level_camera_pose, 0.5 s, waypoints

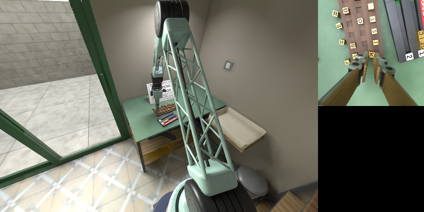R -18 723 832, 0 100 0, 17 0 -99, 13. Base. Camera 804, 0 64 77, 100 0 0
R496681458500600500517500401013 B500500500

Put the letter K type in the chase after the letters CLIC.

R505680450500600499439500421000
